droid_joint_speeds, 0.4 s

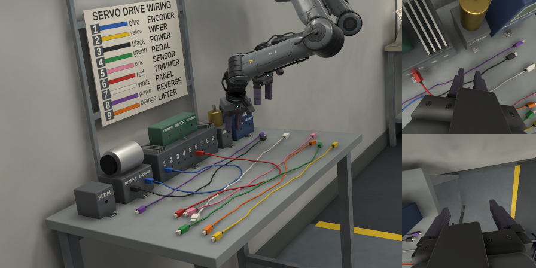R joints -39 4 -6 121 11 -76 14, 221 -238 907, 9 -2 -100, -29 -96 -1, 94. L joints -34 33 -2 117 -51 -38 18, 249 236 919, 24 -34 -91, -82 -57 0, 26. Torso joints 638. Base. Camera -197 2014 1411, 29 -92 -27, -96 -27 -11

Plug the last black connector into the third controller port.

[0.00, 0.00, 0.00, 0.00, 0.00, 0.00, 0.00, 0.00, 0.20, 0.04, -0.36, 0.02, -0.20, -0.10, -0.29, 0.69, 0.000, 0.000, 0.000, 0.000]
